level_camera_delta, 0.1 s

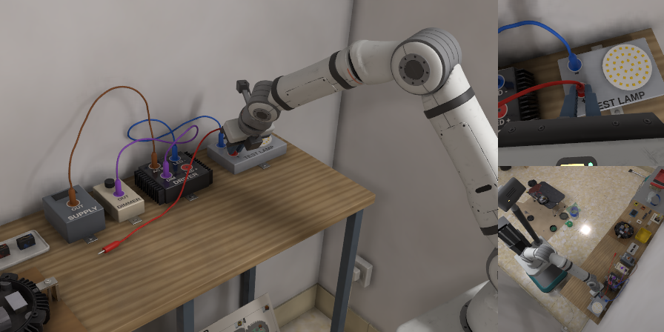R -3 800 1338, -29 82 50, 87 0 50, 11. Camera 850, 2 54 84, 100 -4 0

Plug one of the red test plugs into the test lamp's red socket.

R501501501500500500519
